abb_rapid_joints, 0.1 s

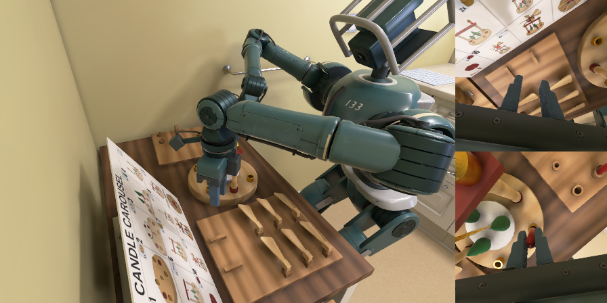R joints 118 31 -109 117 -85 78 -80, 415 -103 917, 23 -7 -97, -29 -96 0, 13. L joints 122 39 -115 84 -66 89 12, 512 231 982, 0 0 -100, -47 -88 0, 28. Torso joints 287. Base. Camera 563 660 1388, -13 -82 -55, -99 15 2
T_ROB_R: MoveAbsJ [117.8,31.1,-109.2,117.4,-84.7,78.2,-79.8], vmax, fine, tool0;
T_ROB_R: g_MoveTo 12.9;
T_ROB_L: MoveAbsJ [121.7,38.8,-114.9,84.2,-65.7,88.9,11.7], vmax, fine, tool0;
T_ROB_L: g_MoveTo 28.1;
Set_torso [286.6];
Set_base [0.0,0.0,0.0];

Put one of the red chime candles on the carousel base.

T_ROB_R: MoveAbsJ [117.2,31.2,-109.6,117.5,-85.4,77.8,-79.6], vmax, fine, tool0;
T_ROB_R: g_MoveTo 8.6;
Set_base [0.0,-0.2,0.0];
